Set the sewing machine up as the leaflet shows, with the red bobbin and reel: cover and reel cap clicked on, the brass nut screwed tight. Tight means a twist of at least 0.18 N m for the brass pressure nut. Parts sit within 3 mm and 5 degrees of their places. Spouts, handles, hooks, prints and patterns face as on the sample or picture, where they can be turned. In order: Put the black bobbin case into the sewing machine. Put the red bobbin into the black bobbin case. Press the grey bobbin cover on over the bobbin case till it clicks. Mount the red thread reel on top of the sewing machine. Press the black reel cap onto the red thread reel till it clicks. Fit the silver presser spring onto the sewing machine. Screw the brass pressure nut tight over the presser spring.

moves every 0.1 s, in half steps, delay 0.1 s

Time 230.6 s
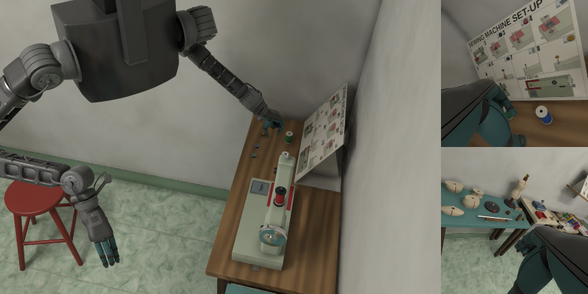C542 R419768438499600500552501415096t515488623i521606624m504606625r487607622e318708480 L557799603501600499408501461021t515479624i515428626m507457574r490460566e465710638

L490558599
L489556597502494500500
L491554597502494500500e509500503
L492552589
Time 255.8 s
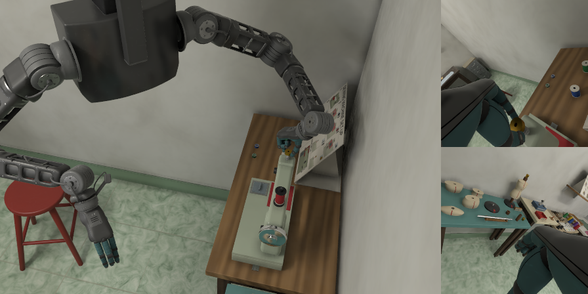C542 R419768438499600500552501415096t515488623i521606624m504606625r487607622e318708480 L563766540500600498575499434012t514473624i516437625m507455563r490457556e550698602

L500500500498436502500t501506500i500492500m500501504r500502504
L500502498498410502500t501504500m500502507r500501505
L500500498498394502500t500501500m500502507r500501505
L500500498498390502500m499500506r500501505
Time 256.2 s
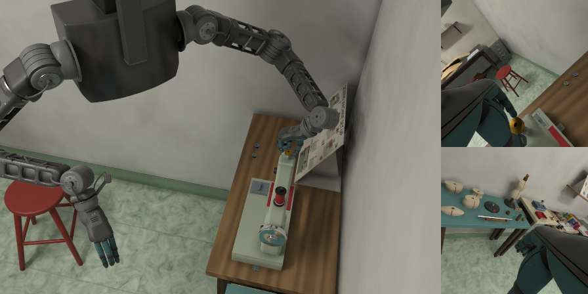C542 R419768438499600500552501415096t515488623i521606624m504606625r487607622e318708480 L563766540501600498595499470021t515479624i515429625m507457567r490458559e549697607

L500500500498392502500m499499504r500501504
L500500498499392504500m500499503r500501503
L500500498497390505500r500501502
L500502500496390503500m500500501
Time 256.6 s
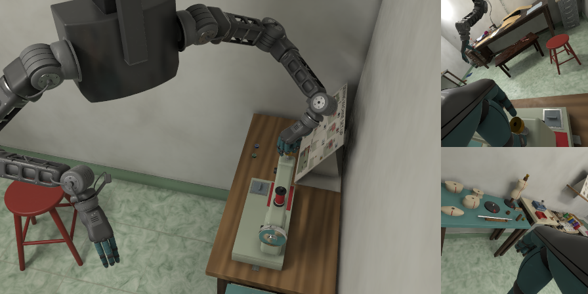C542 R419768438499600500552501415096t515488623i521606624m504606625r487607622e318708480 L563766540501600499590500543021t515478624i516428625m506457573r490459565e543692620

L502502502498390502500
L502500500498392502500
L502500500498394502500
L500500500498398502500e404542534
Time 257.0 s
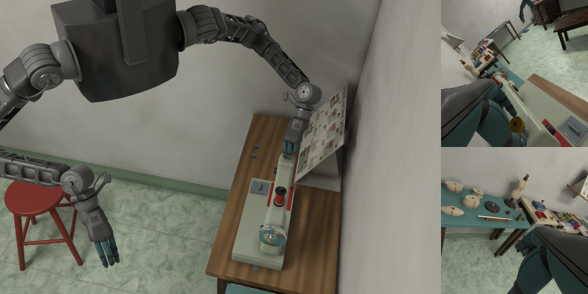C542 R419768438499600500552501415096t515488623i521606624m504606625r487607622e318708480 L563766539501600499536501593021t515478624i516428625m506457574r490460566e527697633

L500500500498398502500e388570512
L498500498498394502500e378590488
L498500498498392502500
L500500498498390502500
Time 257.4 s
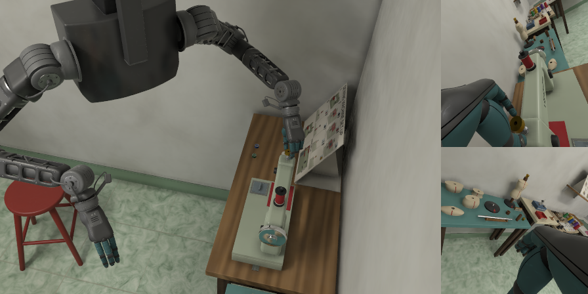C542 R419768438499600500552501415096t515488623i521606624m504606625r487607622e318708480 L563766540501600498474502597021t515478624i516428625m506457574r490460566e506709637

L502502500498390502500
L500502498501390504500t500499500e412588398
L500502498501390504500t500495500i500504500e462562413
L500500500501390504500e506542430
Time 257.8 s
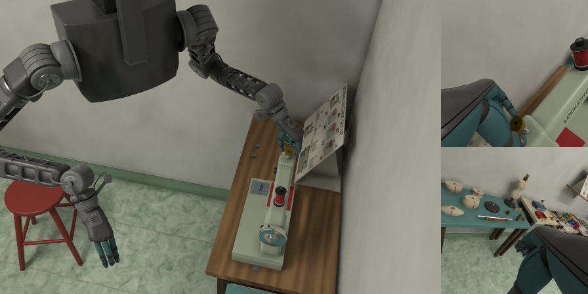C542 R419768438499600500552501415096t515488623i521606624m504606625r487607622e318708480 L563766540500600498410501544021t515478624i516428625m506457574r490460566e484728621

L500500500500404502500t500495500i500505500e518536434
L500500498502428502500t500496500i500505500e527526448
L500502498502456502500t500501500i500505500e527512471
Lt500501500i499505500
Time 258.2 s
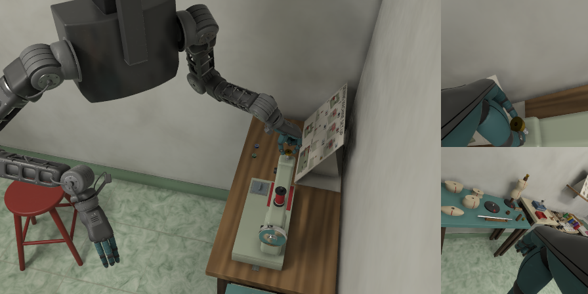C542 R419768438499600500552501415096t515488623i521606624m504606625r487607622e318708480 L563766540501600497402500481013t515473625i516433625m506457574r490460566e485735608

Li500505500
hold
Lt501492498i501506498
L498500498500504500500t502486497i502511496m500500497r500500497
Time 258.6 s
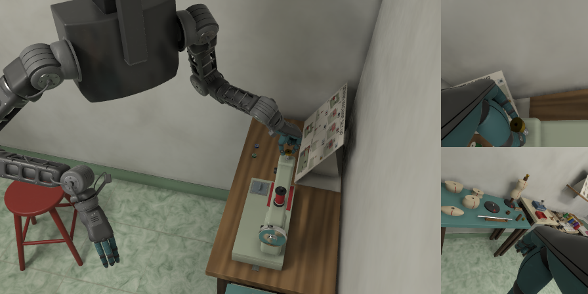C542 R419768438499600500552501415096t515488623i521606624m504606625r487607622e318708480 L564766540501600498404500473013t514475625i515437626m506457574r490460566e487736607

L498500498500520500500t502482495i502515494
L500500498500544500500t502484496i502516495m500500497r500500497
L502500500502574498500t502485496i503517495m500500497r500500497e527448591
L500500500502596498500t501487497i502514496m500500497
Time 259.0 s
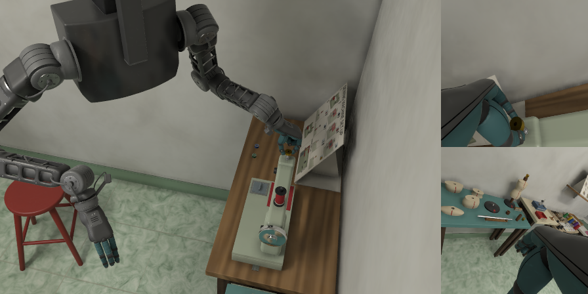C542 R419768438499600500552501415096t515488623i521606624m504606625r487607622e318708480 L564766540500600498400500492010t515472624i515437625m506456571r490460562e488733612

L500500500500608498500t500492498i501508497m500500497r500499497
L500500498500610498500t499490498i501510497m500500497r500499497
L498500498500610498500t499489497i502512496m500500497
L500500500500608498500t499487497i502515496m500500497r500499498e625348563
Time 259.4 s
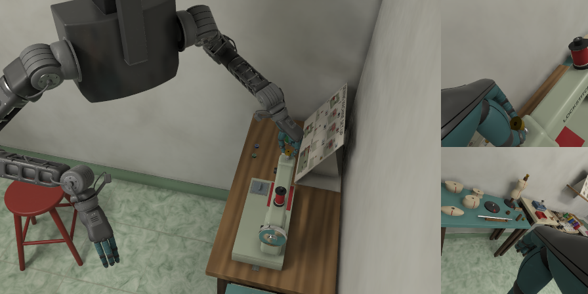C542 R419768438499600500552501415096t515488623i521606624m504606625r487607622e318708480 L563766540501600499421501561010t516472624i515437625m506456567r490459559e499716633

L500498500500594498500t500486496i503517495m500500497r500499498
L500498500500580498500t500485496i503518494m500499498
L500500500500572498500r500499499e589404486
L502500500502570500500t500487496i503516494m500499499e559452479
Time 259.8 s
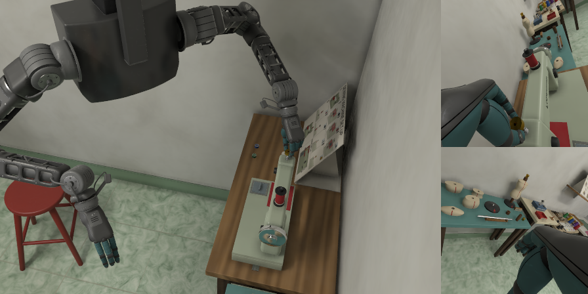C542 R419768438499600500552501415096t515488623i521606624m504606625r487607622e318708480 L563766539501600499472502596010t515471624i515437626m506456563r490458556e522688641

L500500500502570500500t499492498i502510497r500499499e523512480
L500500500500572500500t498490497i502513496e502550479
L498500500500584498500t498487496i502514495e504570467
L498500500502600498500t499489497i502513496e533548449
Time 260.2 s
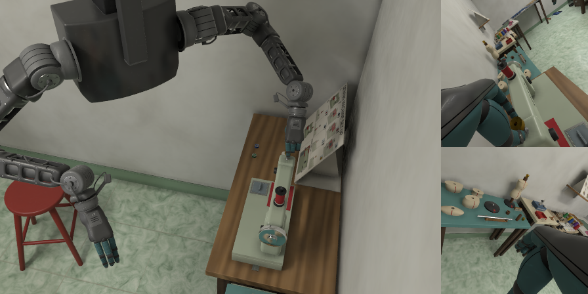C542 R419768438499600500552501415096t515488623i521606624m504606625r487607622e318708480 L563766539501600499514501599011t516472624i516437625m507455563r490457556e530686637

L498500500502610498500t499488497i502515495
L498500500502612498500t499485496i502516495
L498500500502604498500t500483495i503517494
L500498502502594498500
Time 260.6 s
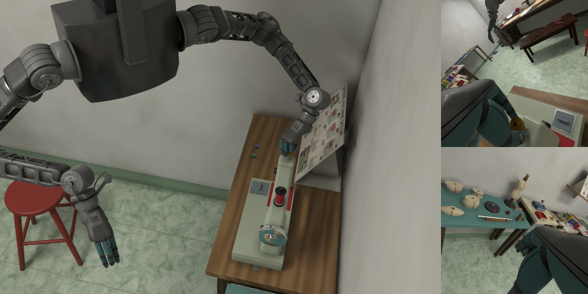C542 R419768438499600500552501415096t515488623i521606624m504606625r487607622e318708480 L563766539501600498581500558011t515472624i515438625m507455563r490457555e540690626

L500498502502588498500e538512438
L500500502502592498500t499485496i502515495
L500500502502598498500t499488497i501513496
L500498502502604498500t499494499i501508498
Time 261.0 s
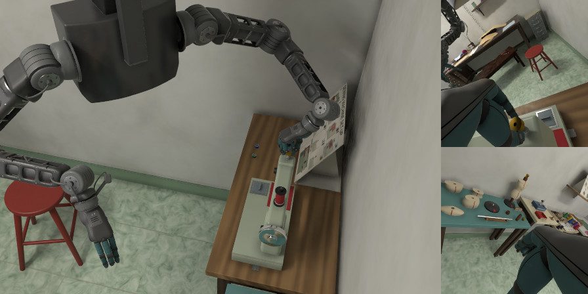C542 R419768438499600500552501415096t515488623i521606624m504606625r487607622e318708480 L563766540501600498600499498011t514472624i516438625m507455563r490457555e549691613

L500498500501604496500e515518448
L500498500501586496500t500493498m500500501r500500501e517502458
L502498500502560498500
L500500500502530500500
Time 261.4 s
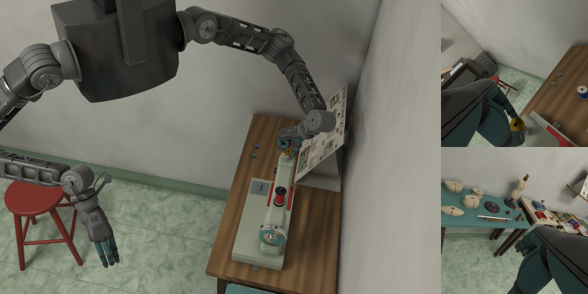C542 R419768438499600500552501415096t515488623i521606624m504606625r487607622e318708480 L563766540501600498579498439011t514473624i516437626m507455563r490457556e552695603

L500500500e495512497
Le490518502
Lt500497499i501504499
L500500500500496500500t500501500i500499500
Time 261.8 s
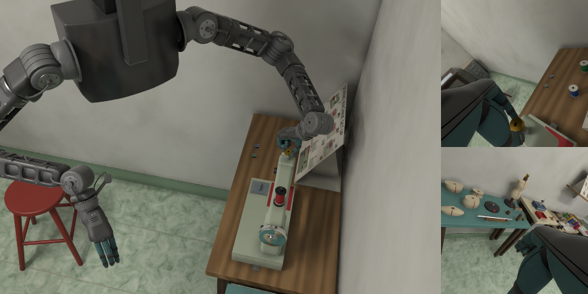C542 R419768438499600500552501415096t515488623i521606624m504606625r487607622e318708480 L563766540500600498574499432012t514473624i516438626m507455563r490457556e551697602

L500500500500484500500t500502500i500497500e495504507
L500500500500466500500t500504500i500496500
L500500500498440500500t500506500i499492500m500501503r500501503
L500500500498414502500m500501507r500501505
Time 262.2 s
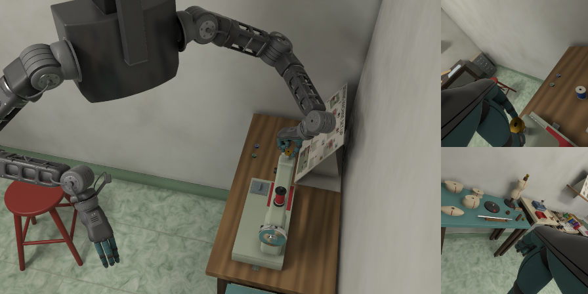C542 R419768438499600500552501415096t515488623i521606624m504606625r487607622e318708480 L563766540501600499583499445017t514476624i516434626m507455564r490457556e550698603

L500500500498398502500t501501500m500501507r500501505
L500500498499392504500i500499500m500500506r500501505
L502500498498392502500m500500502r500501504e472476568
L502500498498392502500m500500502r500501503
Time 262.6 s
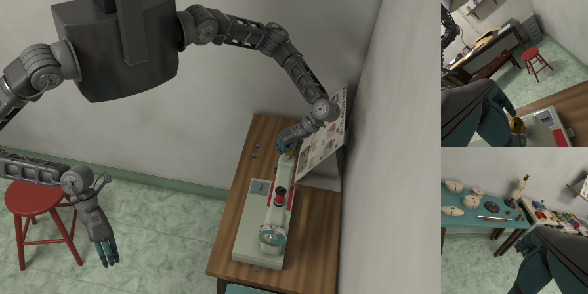C542 R419768438499600500552501415096t515488623i521606624m504606625r487607622e318708480 L563766540501600499599500511022t515479624i515428626m507456572r490459563e548694612

L500500500498394502500m500500502r500501502
L500500500497392505500
L502502502498392502500
L500502502498390502500
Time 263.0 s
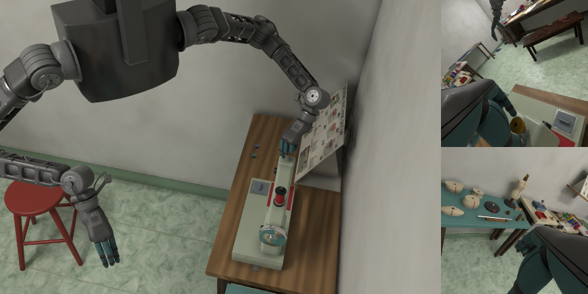C542 R419768438499600500552501415096t515488623i521606624m504606625r487607622e318708480 L563766539500600498566501576021t515478624i515428626m507456574r490460566e537694626

L500500500498392502500
L500500500496394503500e401540538
L500500498498396502500e394560519
L500500498498396502500
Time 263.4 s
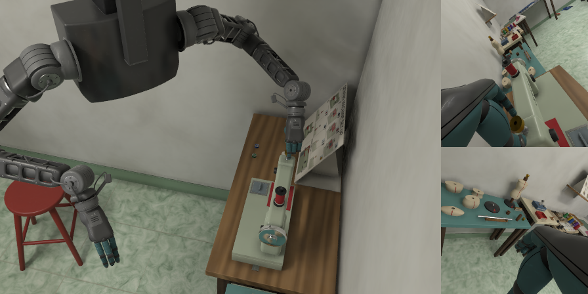C542 R419768438499600500552501415096t515488623i521606624m504606625r487607622e318708480 L563766540501600498498502600021t515478624i515428626m507456574r490460566e519700637

L500500498498394502500e384590474
L502500500498392502500
L500502498498390502500
L500500498498390502500
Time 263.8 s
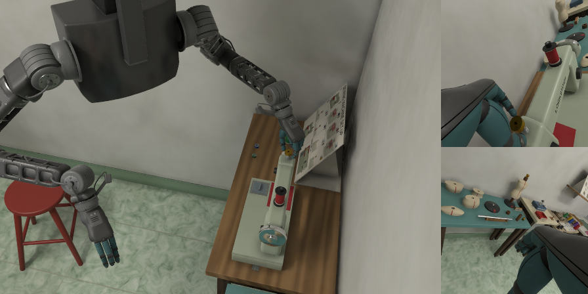C542 R419768438499600500552501415096t515488623i521606624m504606625r487607622e318708480 L563766540501600498431502572021t515478624i515428626m507456574r490460566e496717633

L500500498501390504500t500496500i500506499e435574398
L498502500501390504500e492546424
L502500500500398502500t500496500i500505500e533530445
L502500502500420502500t500496500i500503500e531526450
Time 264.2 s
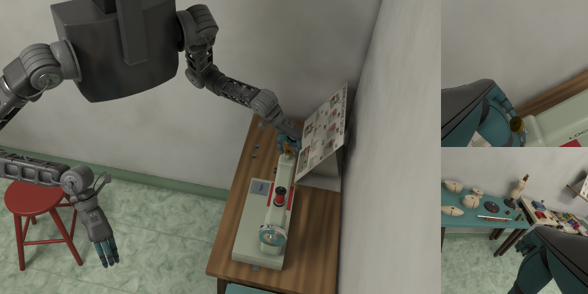C542 R419768438499600500552501415096t515488623i521606624m504606625r487607622e318708480 L563766540500600497400501505015t515475624i515433625m507456574r490460566e482732615

L500500500502446502500i500504500
L498502498502474502500t500501500i500505500
hold
L500500500t501495499i501503499
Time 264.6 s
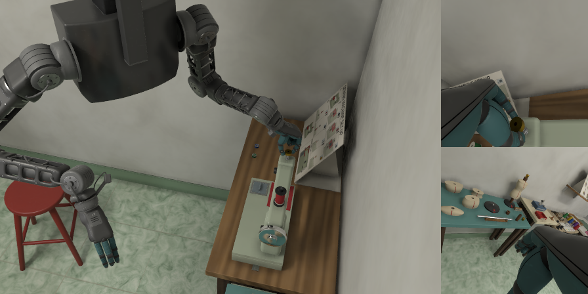C542 R419768438499600500552501415096t515488623i521606624m504606625r487607622e318708480 L564766540501600498404500473014t514474624i515435626m507456574r490460566e485736606

Lt501489498i501508497m500500498r500500498
Lt501484496i502514495m500500497r500500497
L500500500500516500500t501485496i502515495m500500497
L502500500500536500500t502485496i503515495m500500497r500500497e513478547
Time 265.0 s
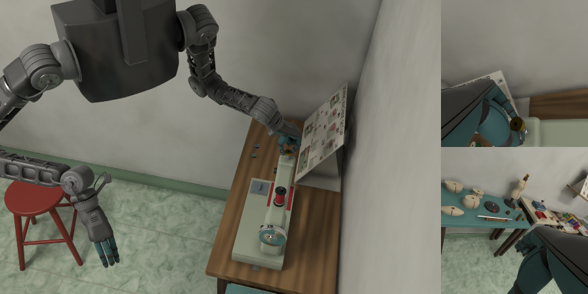C542 R419768438499600500552501415096t515488623i521606624m504606625r487607622e318708480 L563766540501600498404500473011t514472624i515436625m507456572r490460563e486736606

L502500500502566498500t502488497i502513496m500500497r500500497
L502500500502590498500m500500497
L500500500500606498500t500486496i502513496m500500497r500499497e554408620
L500500500500610498500t500484496i503514496m500500497
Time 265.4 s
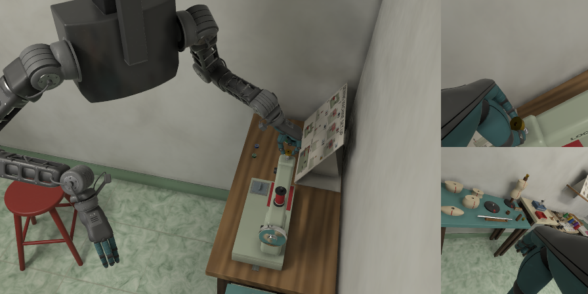C542 R419768438499600500552501415096t515488623i521606624m504606625r487607622e318708480 L564766540500600499402501522010t516472624i515437625m507456568r490460560e490729620

L500500498499610496500i502515495m500500497r500499497
L500500498500610498500t499485496i502516495m500500497
L500500500500600498500m500499498r500499498
L500500500500588498500
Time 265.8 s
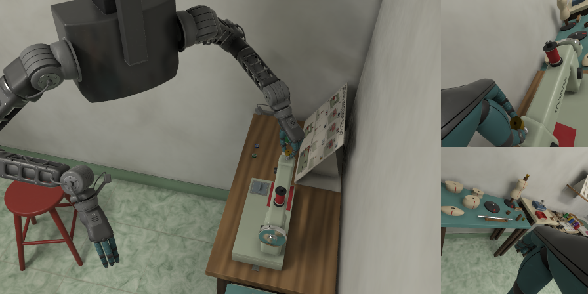C542 R419768438499600500552501415096t515488623i521606624m504606625r487607622e318708480 L563766540501600499444501583010t516471624i515437625m507456564r490458557e508705639

L500500500500578498500
L502500500500572500500e567444480
L502500500500568500500e525508479
L498500498500570498500e500554478
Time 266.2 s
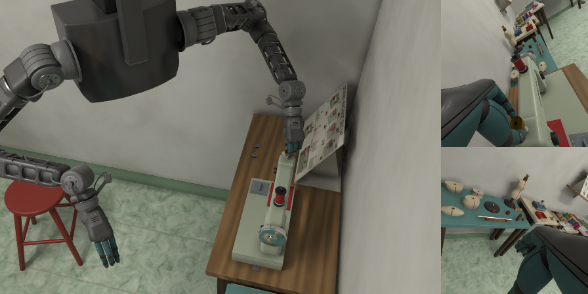C542 R419768438499600500552501415096t515488623i521606624m504606625r487607622e318708480 L563766540501600499494501600010t517471624i515437625m507455563r490458556e528683639

L498500500502582498500e506564466
L498500498502596498500
L498500498502608498500
L498500500502612498500t498485495m500500499r500499500
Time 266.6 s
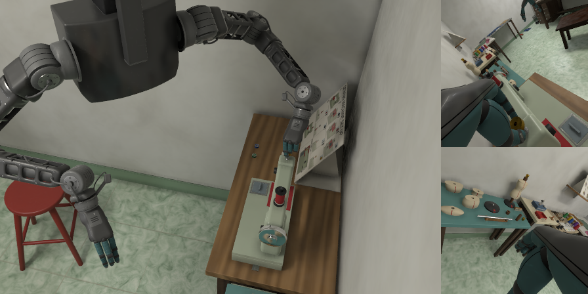C542 R419768438499600500552501415096t515488623i521606624m504606625r487607622e318708480 L563766539501600498551501586010t516471624i515437625m507455563r490458556e531693633

L498500500502606498500
L498500502502596498500
L498500502502592498500e537516436
L498500502502596498500
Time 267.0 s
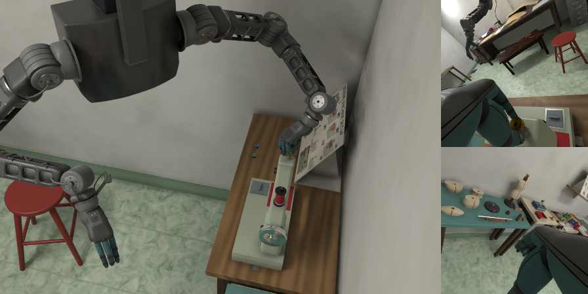C542 R419768438499600500552501415096t515488623i521606624m504606625r487607622e318708480 L563766540501600498595500533010t515472624i515437625m507455562r490457556e546687619

L498500500502602498500
L500500502502606498500
L500500500502604498500e517520446
L500498500502586498500e517502460
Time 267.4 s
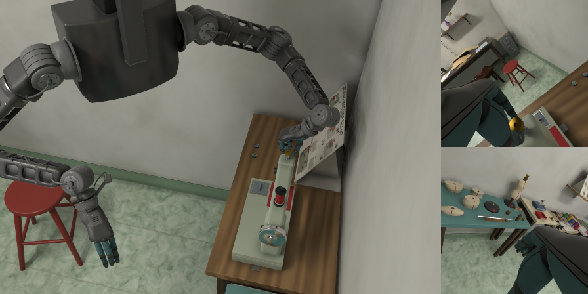C542 R419768438499600500552501415096t515488623i521606624m504606625r487607622e318708480 L563766540500600498593499463011t514472624i515438625m507455562r490457556e550694607

L500498500502560498500
L500500500502530498500
Le495510497
Li503514495e488518502
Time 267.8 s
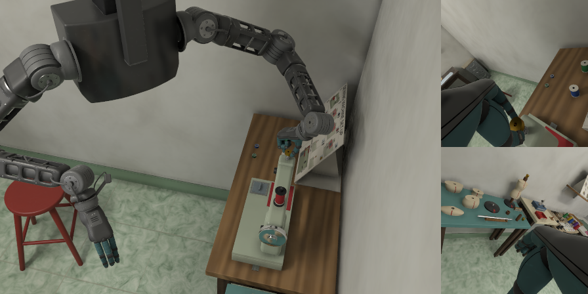C542 R419768438499600500552501415096t515488623i521606624m504606625r487607622e318708480 L563766540501600499574499433011t515472624i515438625m507455562r490457556e552695601

Lt500493498i501507498
L500500500500496500500t500501500i499500500
L500498500500484500500t500502500i499498500
L500500500498466500500t500504500i500496500e494502513
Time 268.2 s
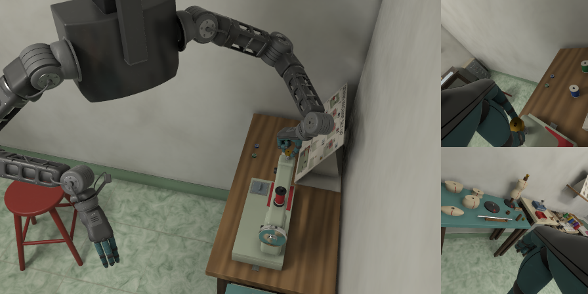C542 R419768438499600500552501415096t515488623i521606624m504606625r487607622e318708480 L563766540501600499574499433012t515473624i515437625m507455562r490457556e551698602

L500500500498440500500t500506500i500493500m500501503r500501503
L500502500498414502500i500492500m500501506r500501505
L500500500499396504500t500502500i500496500m499500507r500501505
L500500498499390504500m499500506r500501505
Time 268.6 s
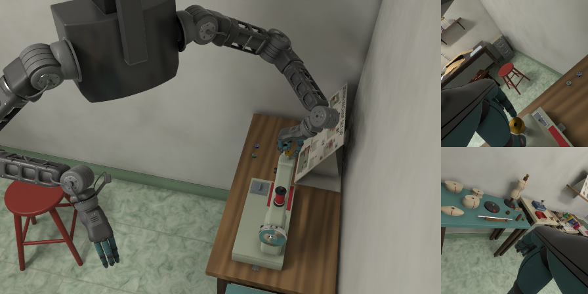C542 R419768438499600500552501415096t515488623i521606624m504606625r487607622e318708480 L563766540501600498597499474022t514479624i515428625m507456567r490458560e549697606

L500500498498390502500m500500506r500501504
L502500498498392502500m500501504r500501504e456490573
L502500500498392502500m500500502
L500500500498390502500m500500501
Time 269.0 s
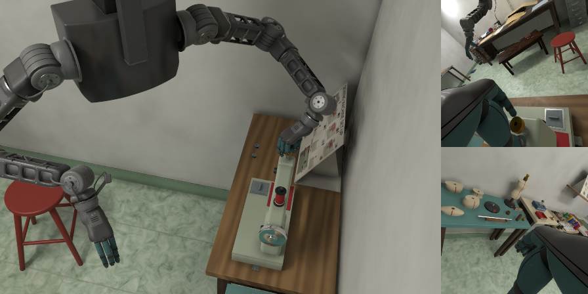C542 R419768438499600500552501415096t515488623i521606624m504606625r487607622e318708480 L563766540501600499588500548022t515479624i515428625m506457573r490459565e544692619

L500500500498390502500
L500500500496390503500
L502500500496390503500
L500500500498392502500e401540536
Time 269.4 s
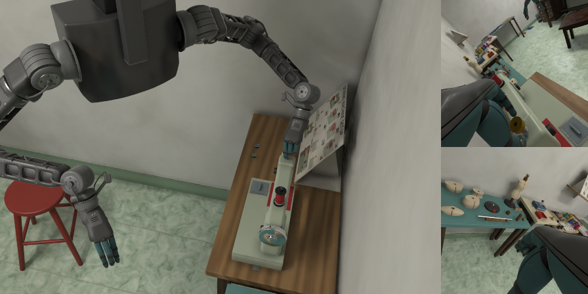C542 R419768438499600500552501415096t515488623i521606624m504606625r487607622e318708480 L563766539501600498531501595022t515479624i515428625m506457574r490459566e527698633

L500500500498394502500e393562515
L498500498498394502500
L500500498498394502500e381594469
L502500498498392502500
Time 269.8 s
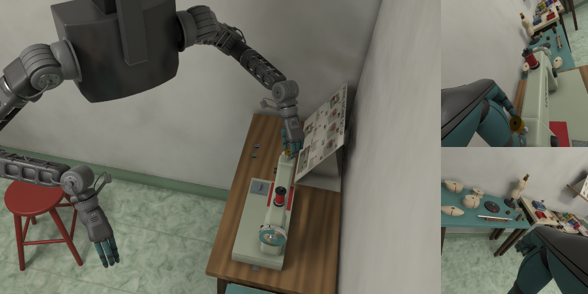C542 R419768438499600500552501415096t515488623i521606624m504606625r487607622e318708480 L563766540501600499459502591022t515479624i515428625m506457574r490459566e507708637

L500502498498390502500
L498502498499388504500e403592394
L500502498501388504500t501496500i500504500e450566405
L500500498501388504500e498546423
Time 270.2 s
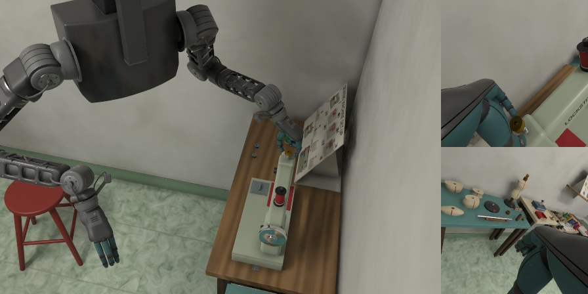C542 R419768438499600500552501415096t515488623i521606624m504606625r487607622e318708480 L563766540500600497407501537021t515479624i515428625m506457574r490459566e484728622

L500500500500398502500t500496500i500504500e525534435
L500500500500418502500t500497500i500504500e535526449
L500502498502446502500t500497500i500504500
L500500498502474502500t500497500i500505500
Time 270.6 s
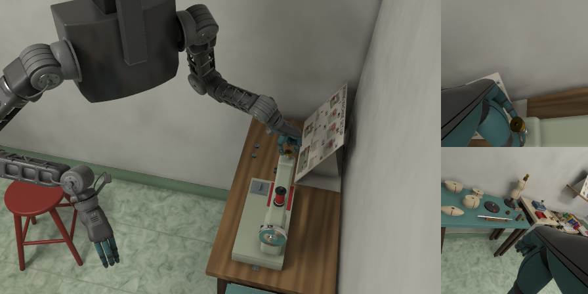C542 R419768438499600500552501415096t515488623i521606624m504606625r487607622e318708480 L564766540501600497403500474014t515474624i515433625m506457574r490459566e485735609

Lt500501500i500505500
Lt501500500i500501500
Lt501494499i501506498m500500499r500500499
Lt501491498i501507497m500500497r500500497
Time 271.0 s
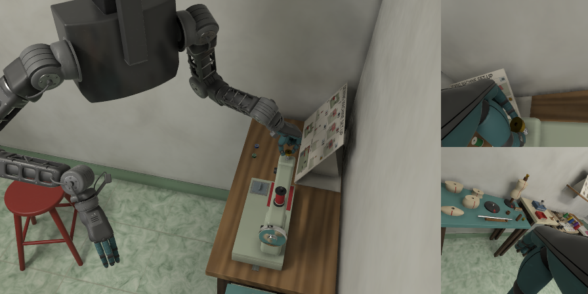C542 R419768438499600500552501415096t515488623i521606624m504606625r487607622e318708480 L564766540501600498405500468013t515475624i515436626m506457574r490459566e487737605

L500500500500516500500i501507498e509488525
L502500500500536500500i501508498m500500497r500500497
L502500500502568498500m500500497r500500497
L502500498502594498500m500500497e532432610
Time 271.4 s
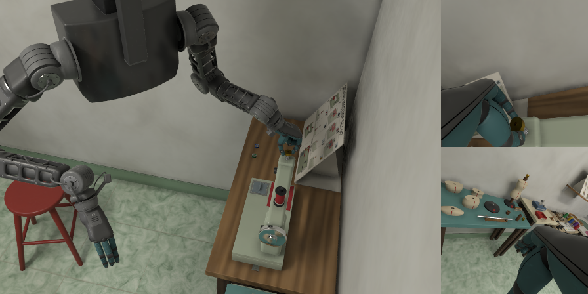C542 R419768438499600500552501415096t515488623i521606624m504606625r487607622e318708480 L564766540500600498401500483012t515473624i515437625m507457570r490459562e488735609

L500500500501608496500t500491498i501508498m500500497r500499497
L500500500500612498500t501490498i502510497m500500497
L498500498500614498500t501488497i502511496m500500497r500499497e597368600
L500500500500612498500t500487497i502514496m500500497
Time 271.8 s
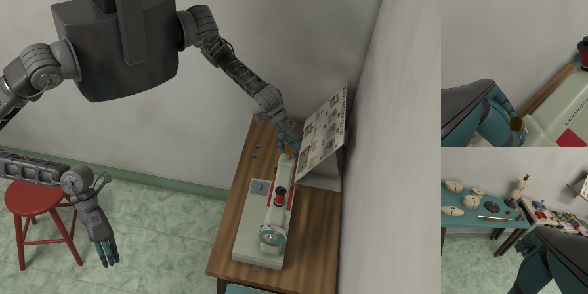C542 R419768438499600500552501415096t515488623i521606624m504606625r487607622e318708480 L564766540501600499416501554011t515473624i515437625m507456567r490458559e497718631

L500498500500600498500t500485496i502515495m500500497r500499498
L500498500500584498500t501485496i503517495m500499498r500499498
L500500498500574500500e598390492
L500500500500568500500i503517494e572430481
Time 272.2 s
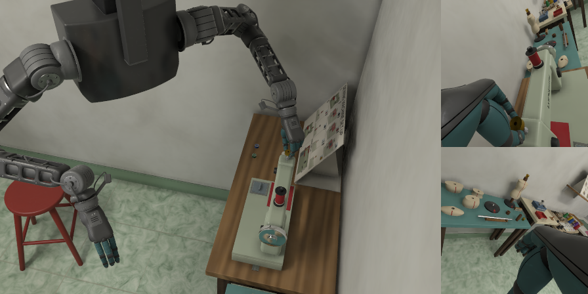C542 R419768438499600500552501415096t515488623i521606624m504606625r487607622e318708480 L563766540501600499467502594010t515471624i516437625m507456563r490457556e520690641

L500500500500568500500t501490498i501512496m500499499e537484481
L500500500500568498500t501492498i501510497e509532482
L500500500500576498500t501489497i502512496e501562473
L498500500502592498500t500487497i502514496e515564459
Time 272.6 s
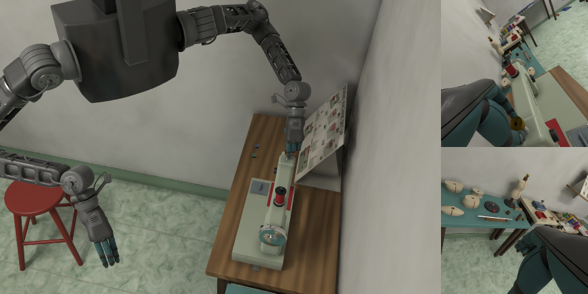C542 R419768438499600500552501415096t515488623i521606624m504606625r487607622e318708480 L563766539501600498513502599012t516472624i515437625m507455562r490457556e530684638

L496500501502606498500t500486496i502515495
L498500498502614498500i502516495
L498500500502610498500i502514495
L500500502502600498500t501488497i502511496
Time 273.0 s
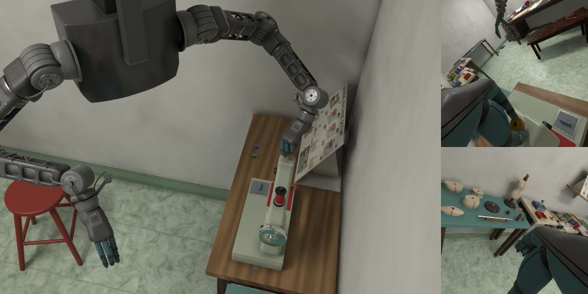C542 R419768438499600500552501415096t515488623i521606624m504606625r487607622e318708480 L563766539501600498576501565011t515472624i515438625m507455562r490457556e538691627

L500500502502592498500t501486497i502513496e543504437
L500500502502594498500t501489497i502510497
L498500500502600498500t500495499i501507498
L498500502501608496500m500500501
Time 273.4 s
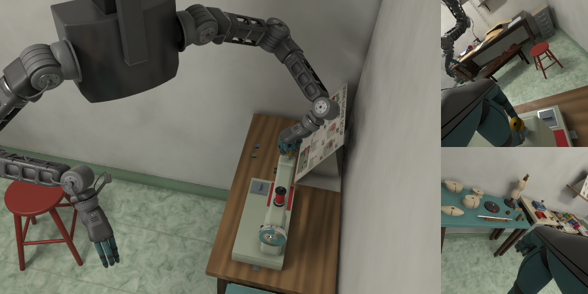C542 R419768438499600500552501415096t515488623i521606624m504606625r487607622e318708480 L563766540500600498600500505011t515472624i515437625m507455562r490457556e549690614

L500500500501612496500r500500501e514524445
L500498500502598498500t501493498e516506454
L500498500502574498500i501506499e519490468
L500500502502544498500t500497499i501503499
